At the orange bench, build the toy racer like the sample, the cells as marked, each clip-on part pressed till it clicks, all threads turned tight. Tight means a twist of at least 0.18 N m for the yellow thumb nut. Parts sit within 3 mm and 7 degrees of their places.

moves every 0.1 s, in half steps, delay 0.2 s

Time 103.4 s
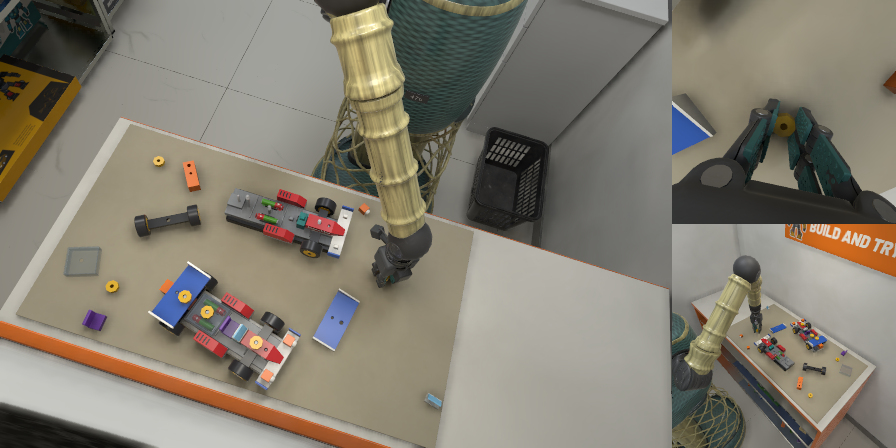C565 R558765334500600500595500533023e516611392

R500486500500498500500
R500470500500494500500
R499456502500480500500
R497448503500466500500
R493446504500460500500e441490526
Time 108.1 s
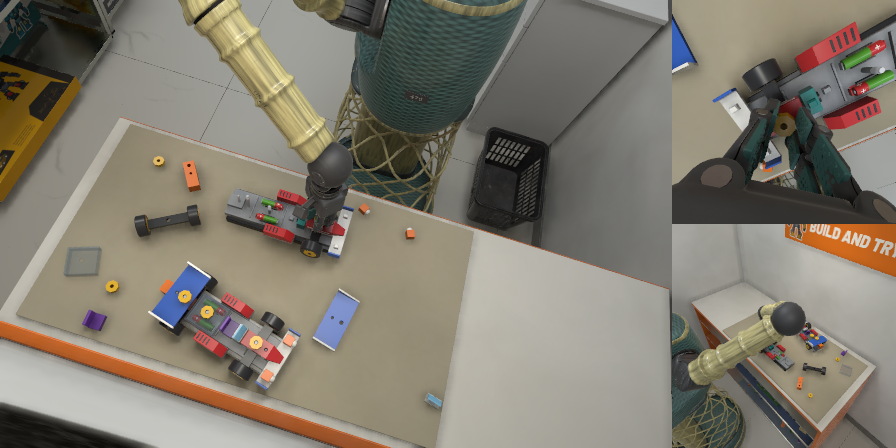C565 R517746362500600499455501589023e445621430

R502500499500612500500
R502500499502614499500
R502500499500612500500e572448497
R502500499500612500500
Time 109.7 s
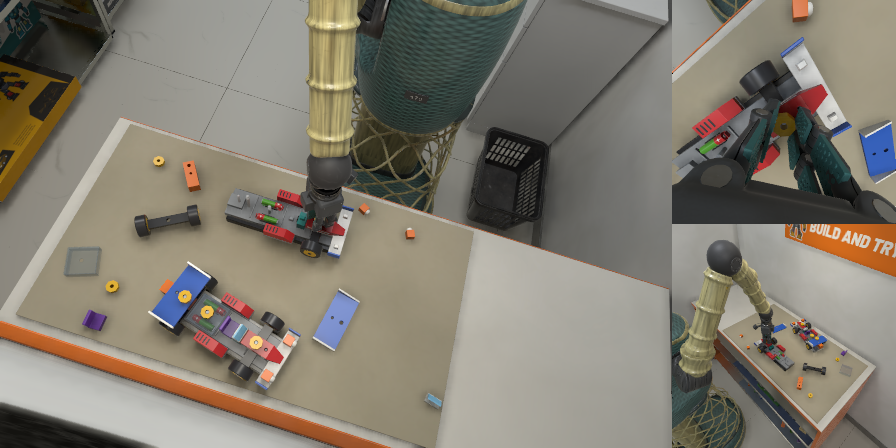C565 R517746361501600500537500407023e513586424

R503500503502610499500
R503500503502612499500e586506489
R503500503502610501500
R503498503502602499500e580512489
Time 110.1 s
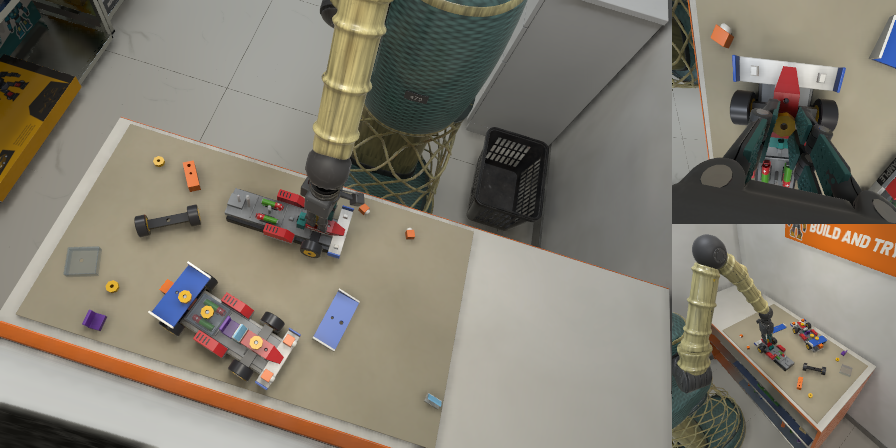C565 R517747361501600499445500417023e532586423

R505498503502594499500e540506495
R503498503502590499500e514502498
R503498503502590499500e502500501
R503498503502586499500e500500500
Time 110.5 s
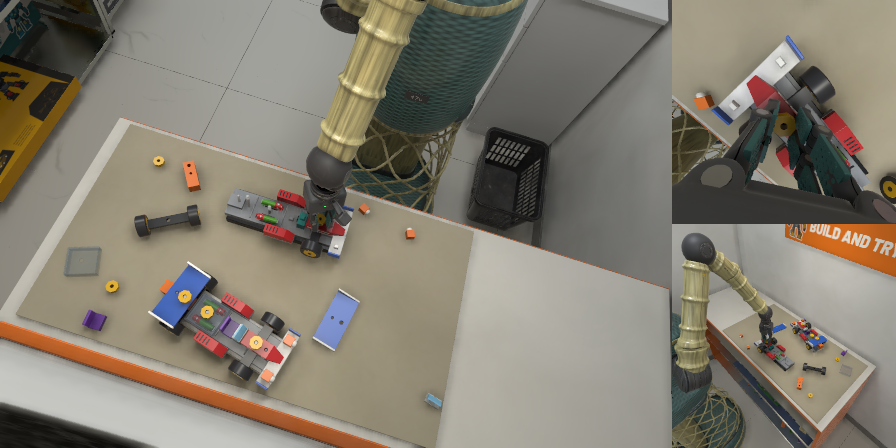C565 R517747361500600498402500480023e547588421

R505498503501554498500
R505498503502518499500
Re494500502
hold
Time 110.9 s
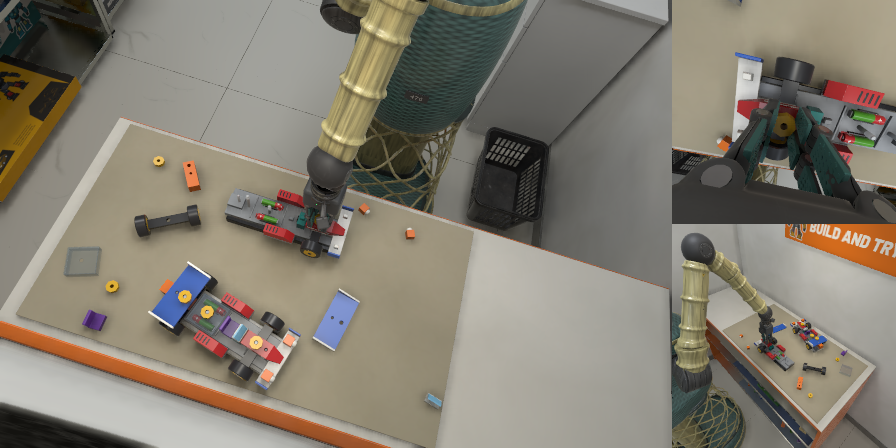C565 R517747361500600498407501536023e548588421

hold
R501500502500500500500
hold
hold
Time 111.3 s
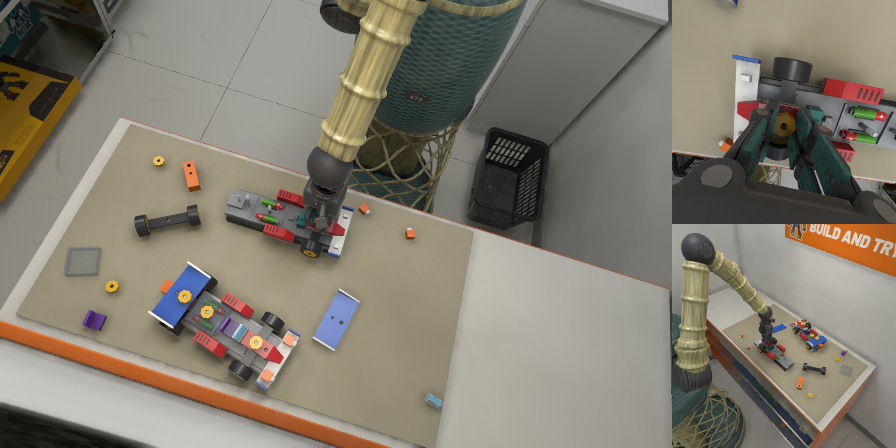C565 R517747361500600498408500540023e547588421

hold
R500500500500500500500
hold
hold
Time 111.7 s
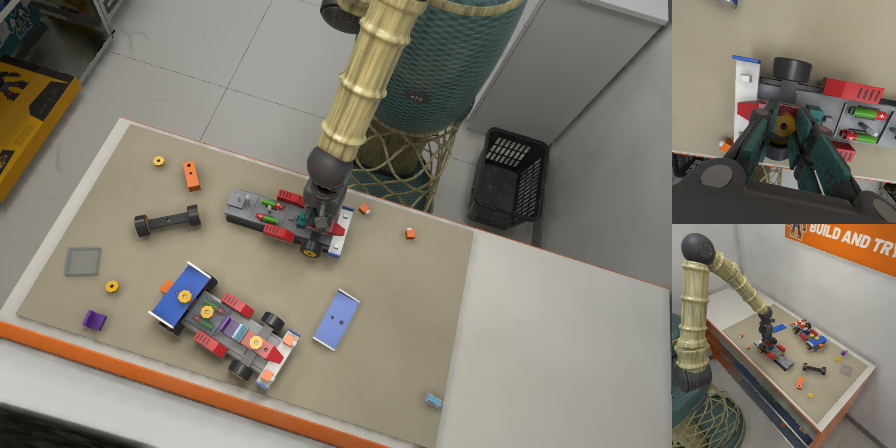C565 R517747361500600498408501540023e547588421

hold
hold
R500500500501500502511
hold
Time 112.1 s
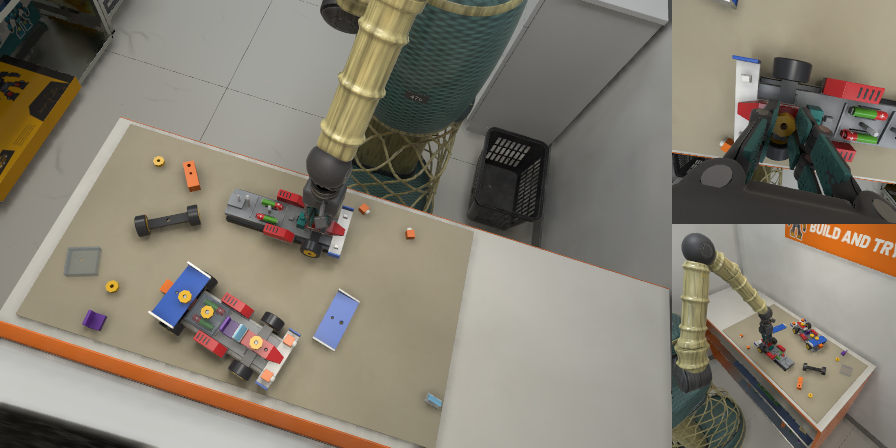C565 R517747361500600498409501540023e546588421

hold
hold
R502498501502470499500
R503498503502422499500
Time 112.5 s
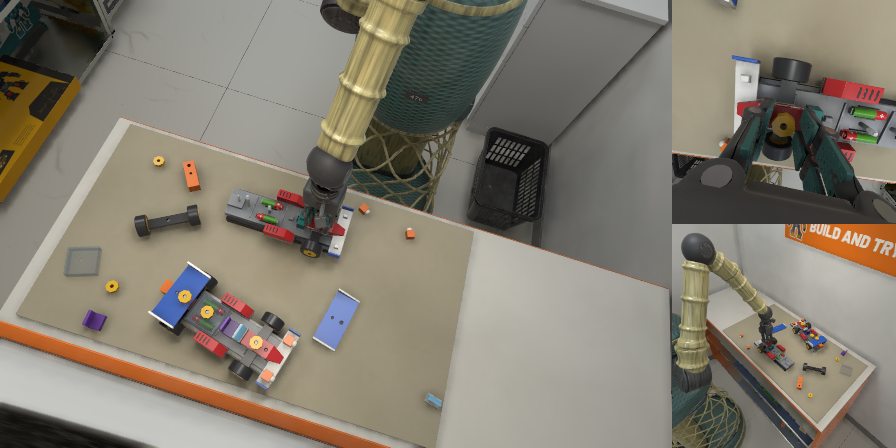C565 R517747361500600498409501540034e547588421

R501500502502394499500e410486512
R499500502500386500500
R500500500499384498500
R502498499500386500500
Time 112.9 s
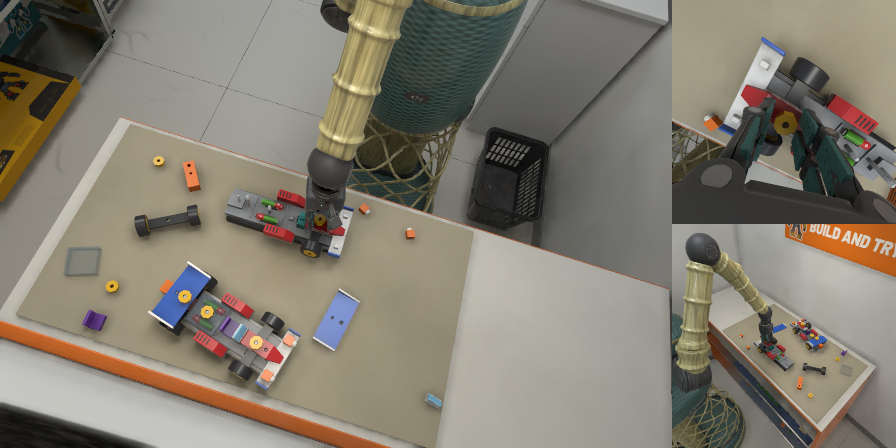C565 R517747362500600500400500492034e536587422

R501498498500386500500e411502509
R500500500500386500500
R498502501500386500500e407512509
R500500500500388500500
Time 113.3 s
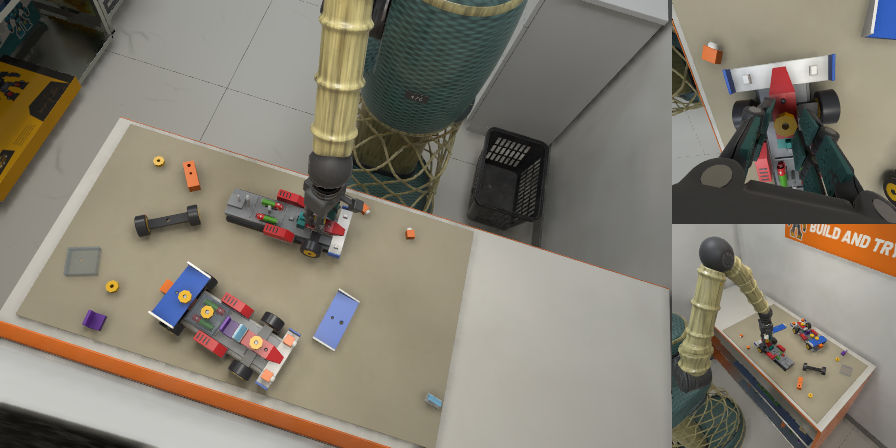C565 R518746361501600500444500417034e516586424

R502498499500388500500
R500500500500386500500e401528508
R500502500500386500500
R500500500500386500500e398540507
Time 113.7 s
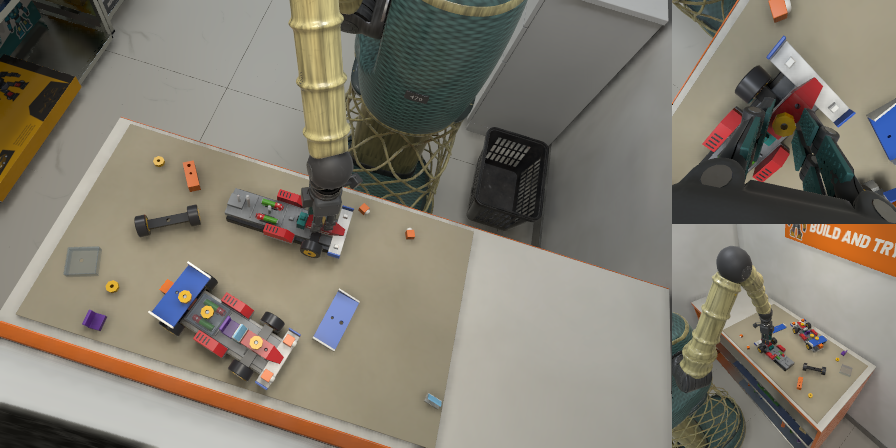C565 R517746361501600500517500401034e497590426

R500500500500386500500
R500500500500386500500e405550507
R502500499500386500500
R500500500500388500500e418556504
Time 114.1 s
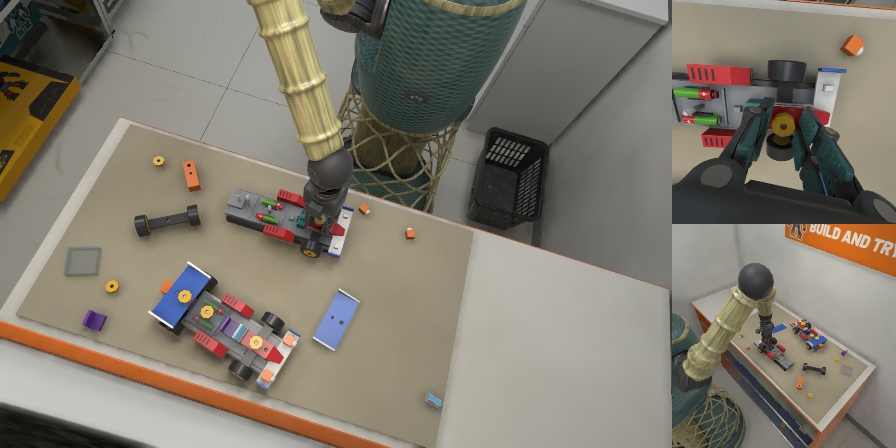C565 R517746362500600500587500450034e474598428

R500500500500388500500
R500500500500388500500e432556502
R502500499500392500500e438554502
R502500499498392501500
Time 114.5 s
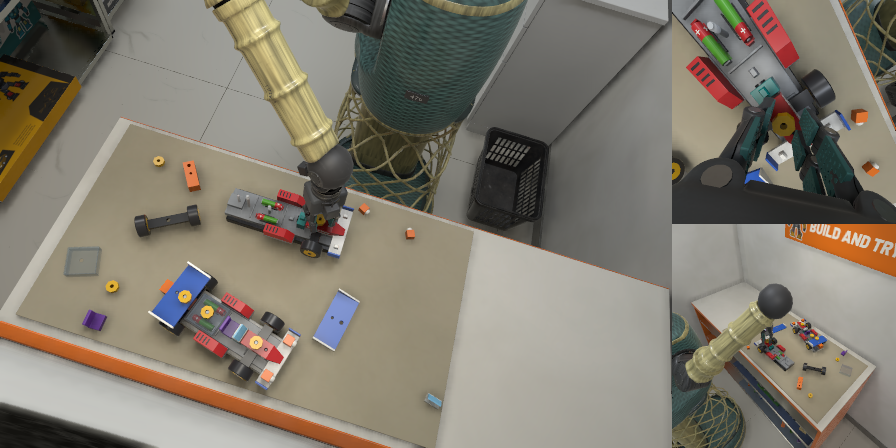C565 R517746362500600500589500546034e456610429

R500500500498390501500e453550502
R500500500501394502500
R500502500501396502500e463546500
R502500499500396500500
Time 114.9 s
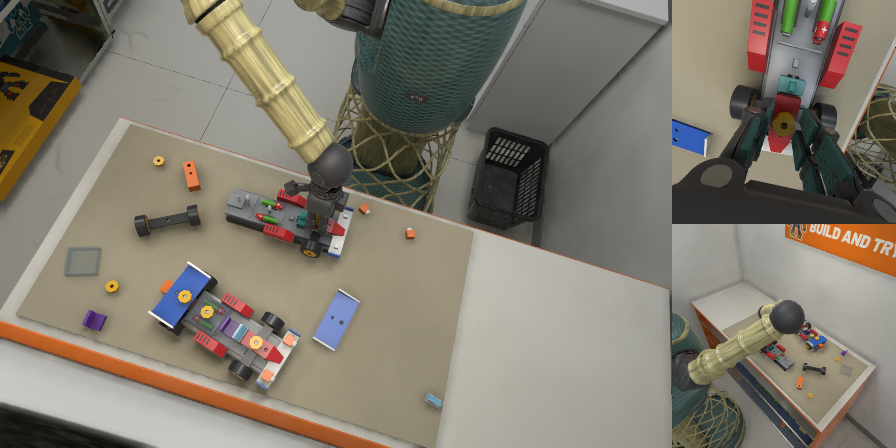C565 R517746362500600499526501597034e444622429

R502500499500396500500e467542501
R502500499500398500500
R500502500500396500500e473538501
R500500500501394502500
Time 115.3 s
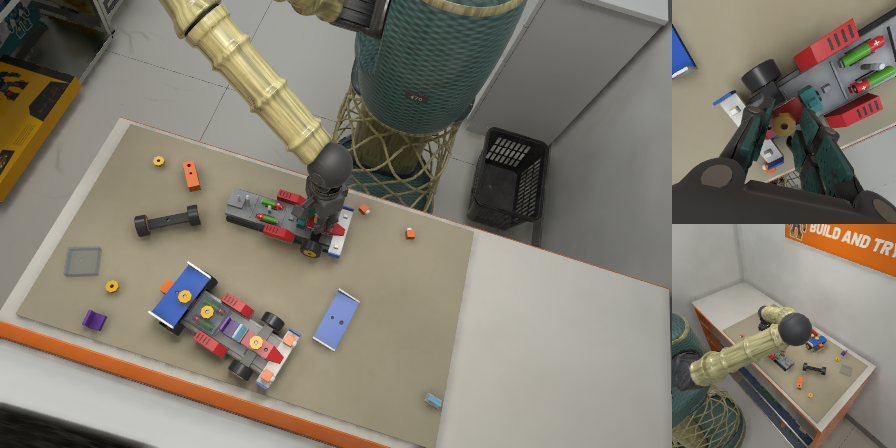C565 R517746361500600499448501585034e436631430

R501498502501394502500e477534500
R502498499500396500500
R502502499500400500500e481534499
R500500500500412500500
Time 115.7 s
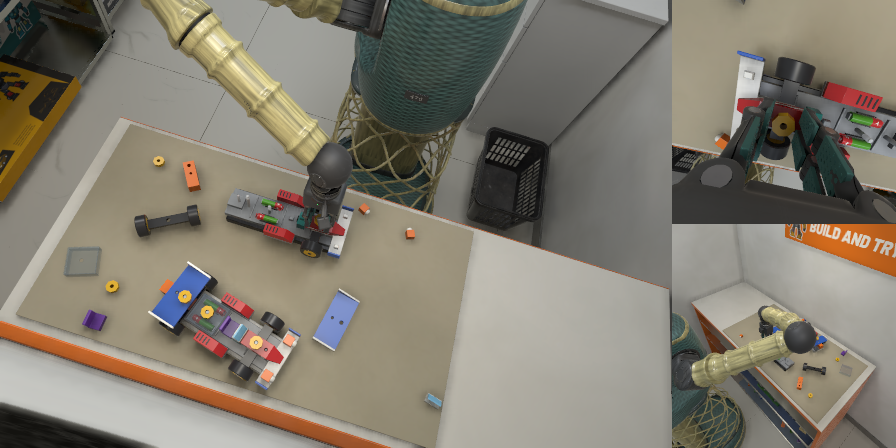C565 R517746362500600499402500521034e431639429

R500500500500450500500
hold
hold
hold
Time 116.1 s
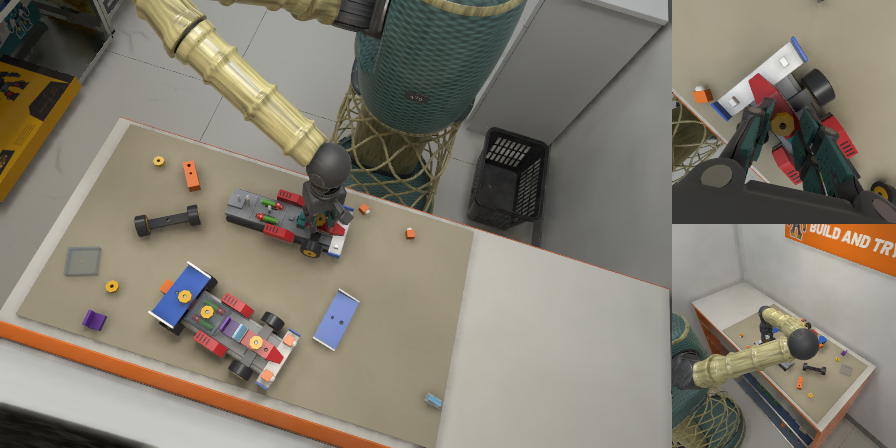C565 R517746361501600499407501464034e428644430

R500500500500500500466
hold
hold
hold
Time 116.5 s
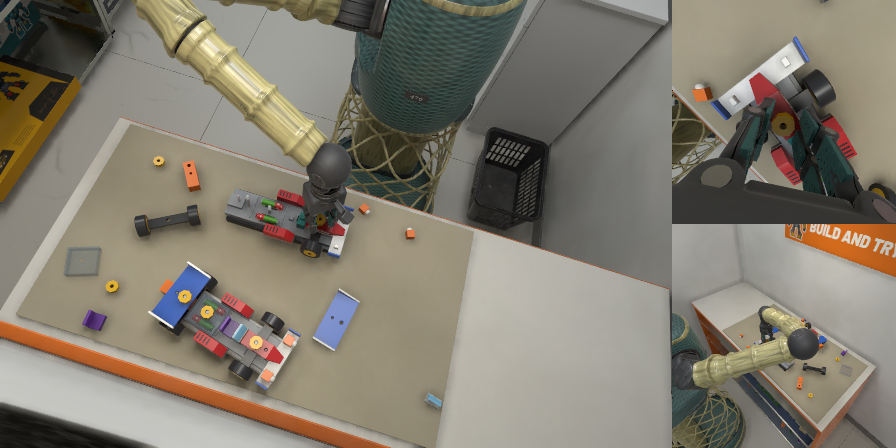C565 R517747361501600499408501462033e428644429

R500500500500514500500
R500500500500552500500
R500500500500586500500e513478501
R500500500500598500500
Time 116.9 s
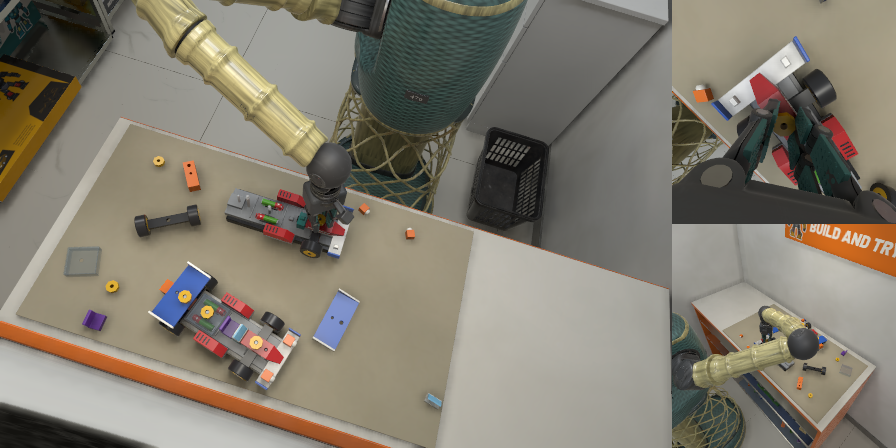C565 R517747362501600499406501466023e428643429

R500500500499600498500e517472502
R500500500499602498500
R500500500499604498500e519470501
R502500499499604498500
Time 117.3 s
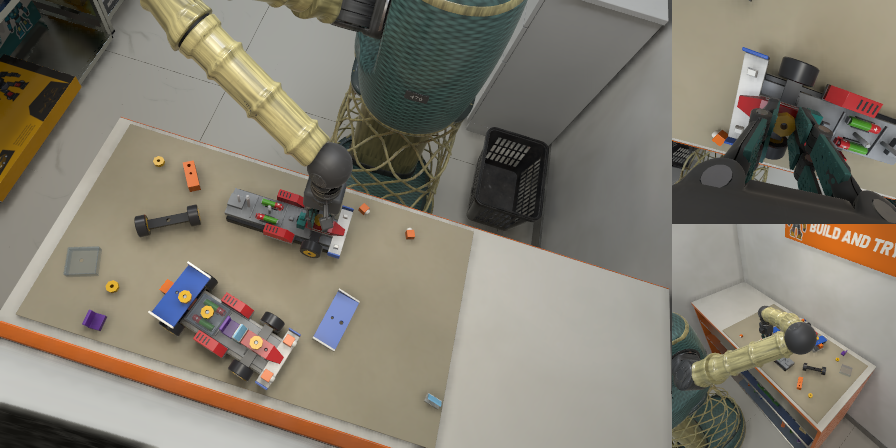C565 R517747362500600499403501525023e432637429

R502500499499606498500e525466501
R502500499499606498500
R500500500499604498500e529462500
R502500499500604500500e531462498
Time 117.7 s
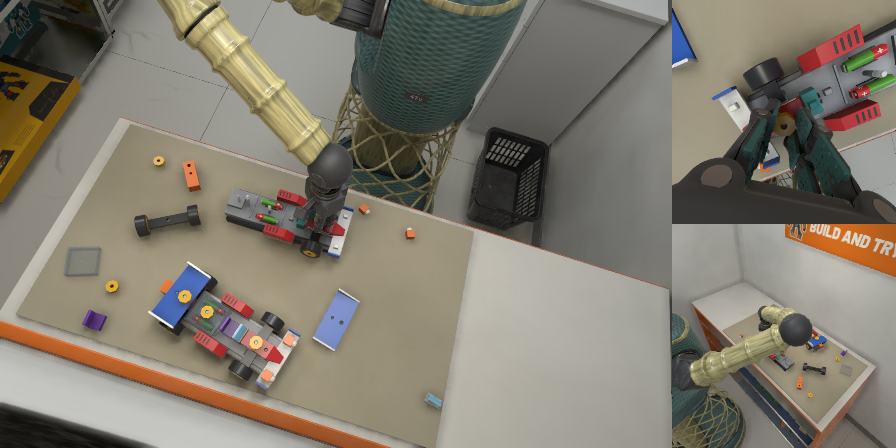C565 R517747362500600499459500591023e437630429

R502500499500608500500
R502500499500608500500e544452501
R502500499500610500500
R502500499500610500500e551450499
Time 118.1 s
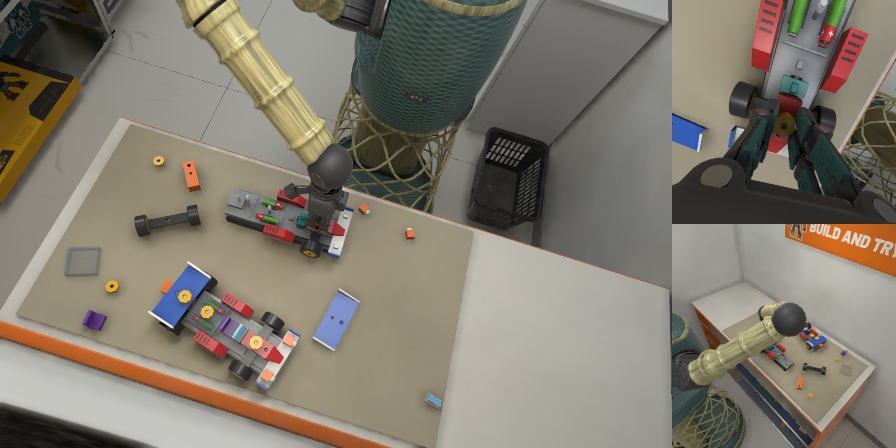C565 R517747362500600500538500593023e445621429

R502500501500612500500
R502500501500612500500
R502498501500614500500e576446498
R502498501500612500500
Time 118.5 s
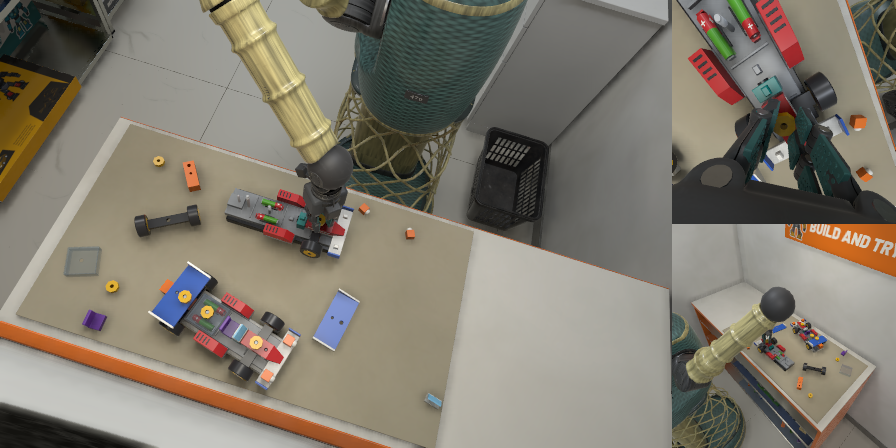C565 R517747362500600500594500533023e457609428

R501498502499588498500
R502498501499558498500
R502498501500542500500e529484498
R502498501500538500500
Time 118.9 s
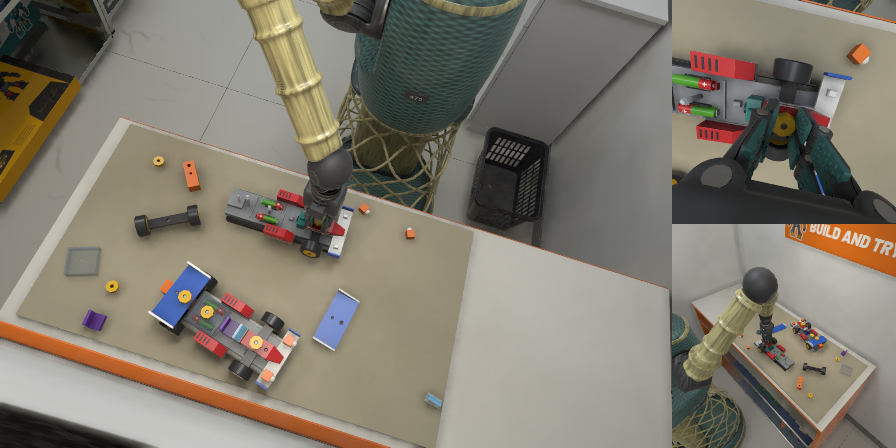C565 R517747361500600500589500455023e474599428

R501498502499538498500
R502498501499540498500
R502498501500564500500
R502498501500594500500e578472496
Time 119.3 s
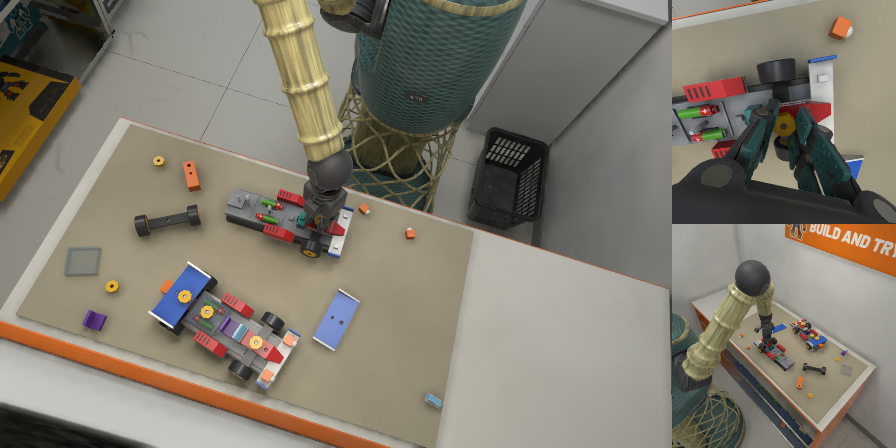C565 R517747361500600500571500430023e481595427

R503498503500608500500
R503498503500614500500
R503498503502614499500e591480492
R503498503502616499500
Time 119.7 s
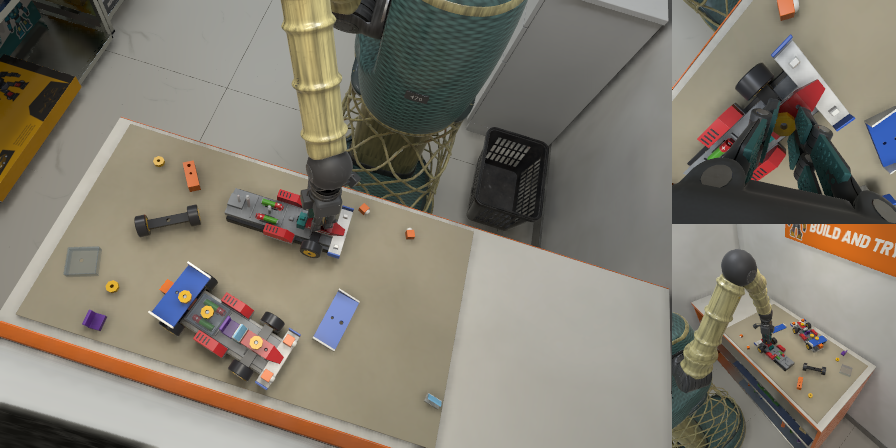C565 R517747361501600500514500401023e497590426

R503498503502616499500e589490492
R503498503502614499500
R503498503502614499500e587498491
R503498503502616499500
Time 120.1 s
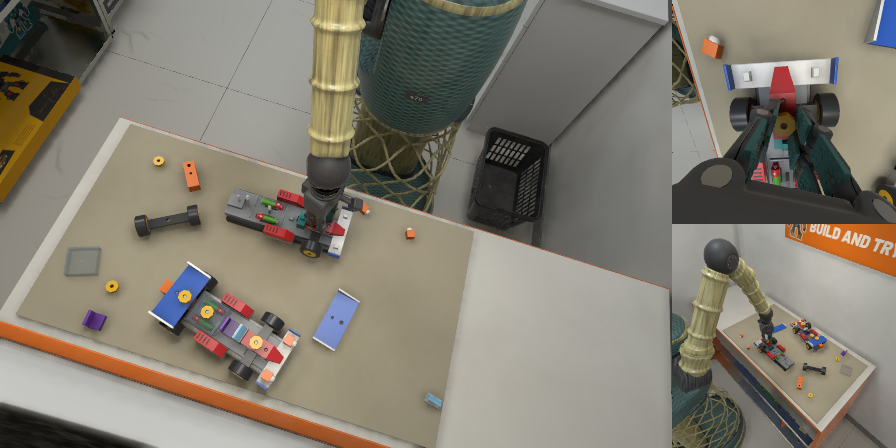C565 R517747361501600499432500427023e517586424

R503498503502610499500e586506489
R503498503502606499500
R503498503502578499500
R503498503502532499500
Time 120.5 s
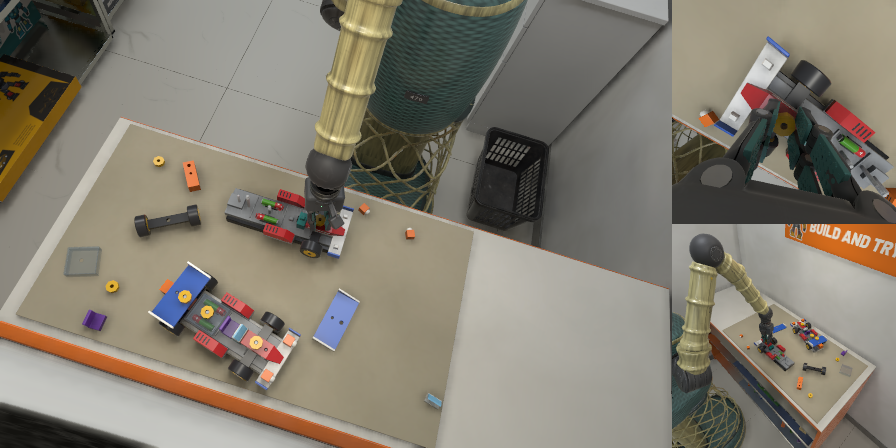C565 R517747361501600498400501504023e536587422

hold
R503498503502500499500
hold
R505498503502498499511
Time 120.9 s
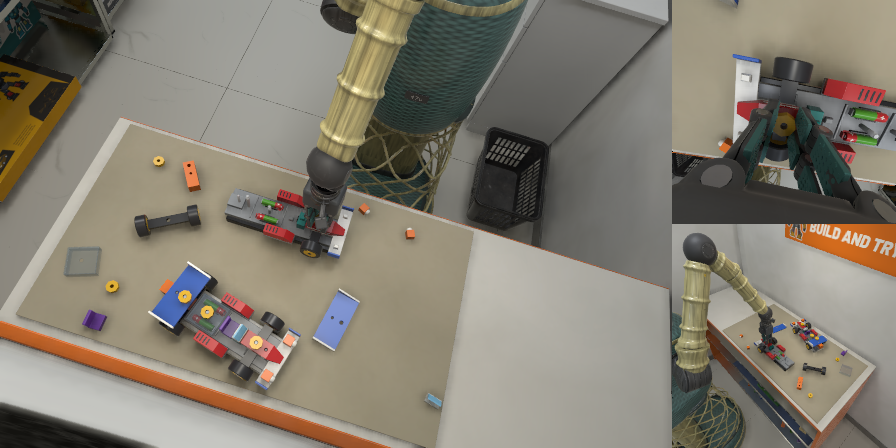C565 R517747361500600498408501539023e545588421

hold
hold
hold
hold
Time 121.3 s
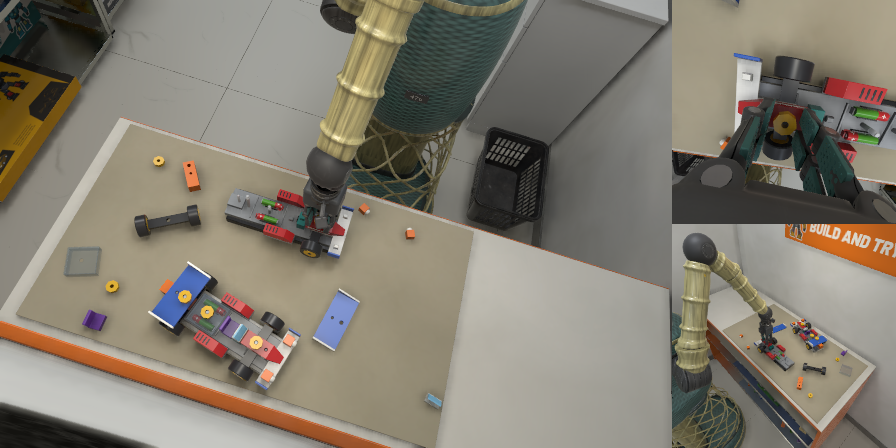C565 R517747361501600498408501539034e545588421

R501500502500470500500
R501500502500422500500
R498500501500392500500
R498500499500384500500e408492511
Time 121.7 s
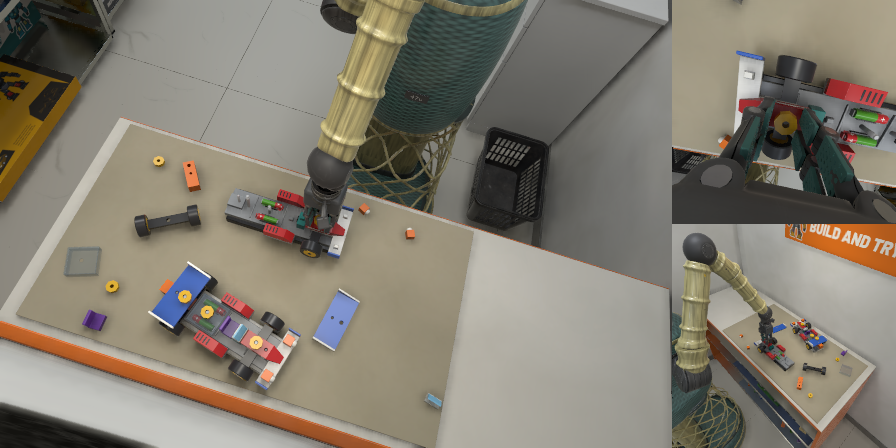C565 R518747361501600499407501536034e543588421

R500500500500384500500
R500500500500386500500
R500500500500386500500e409504510
R500500500500386500500
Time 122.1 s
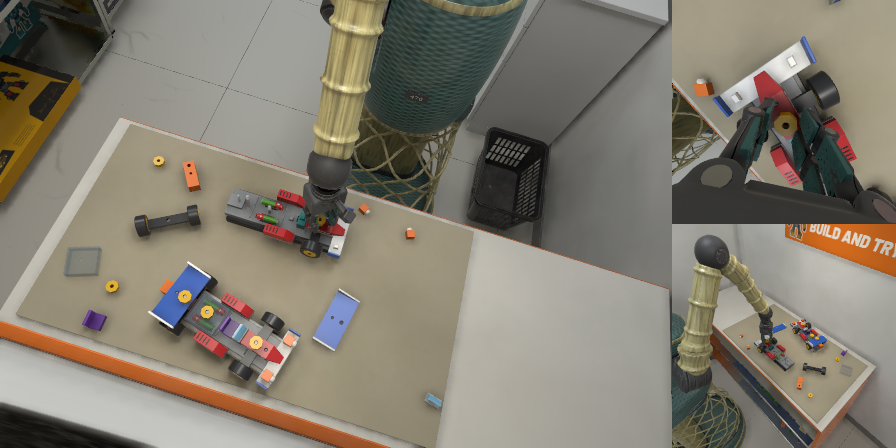C565 R517747362501600500409501457034e525586423

R500500500500388500500
R502498499500388500500e405518509
R502498499500386500500
R498500501500386500500
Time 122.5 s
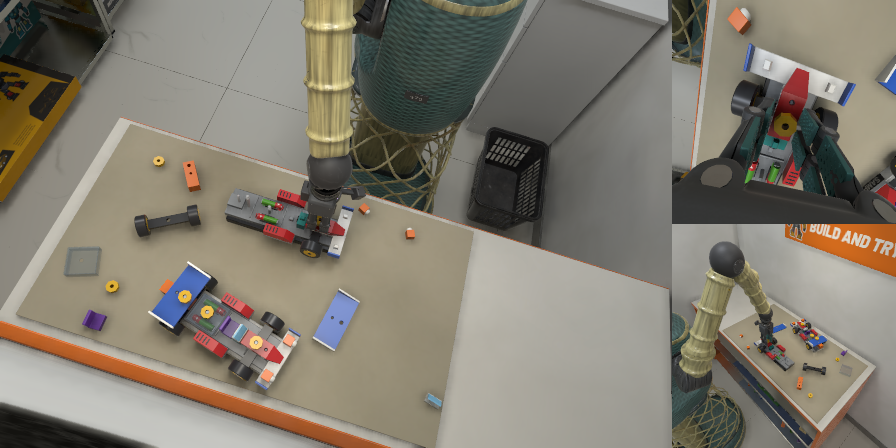C565 R517747362501600500476500403034e506588425

R498502501500386500500e401536508
R502500499500386500500
R499500498500386500500e400546506
R499500498500384500500
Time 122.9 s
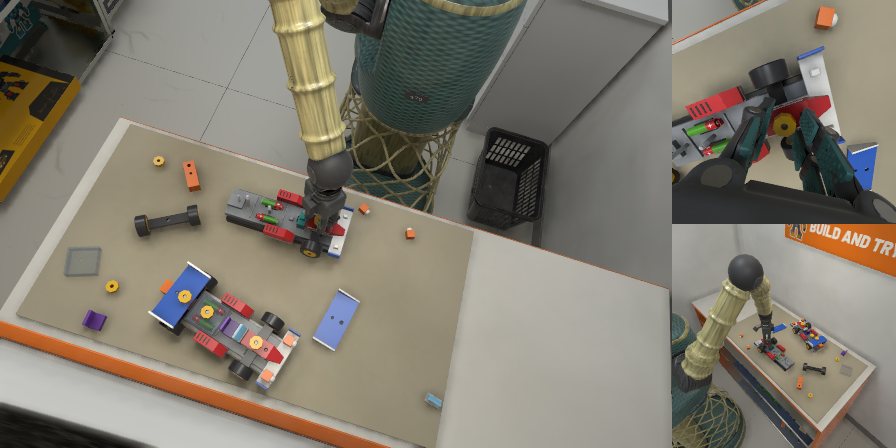C565 R517747362500600500559500419034e484594427

R500500500500386500500e410554506
R502500501500386500500
R500500500500388500500e426556503
R500500500500390500500
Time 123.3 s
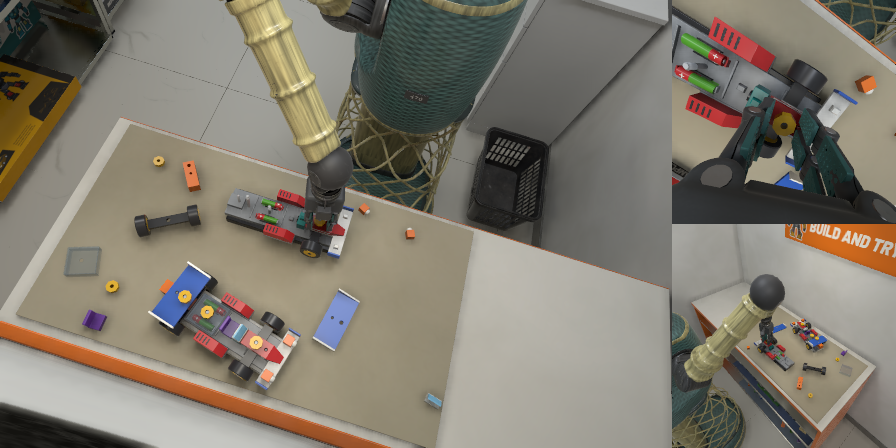C565 R517747361500600500600500506034e463605428

R500502500500392500500e441554504
R502500499500390500500
R502500499500392500500e452550500
R502500499498394501500
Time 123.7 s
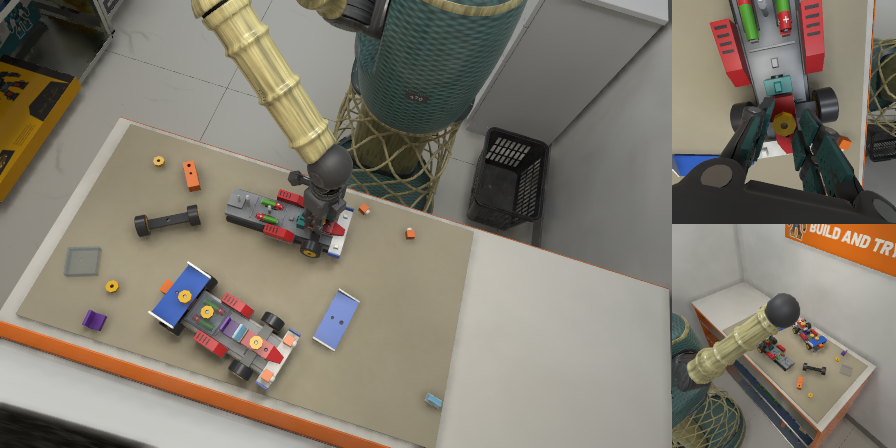C565 R517747362500600500561500579034e449617429

R500500500498394501500e463544502
R500500500501396502500
R500500500501396502500e469542500
R502500499500396500500
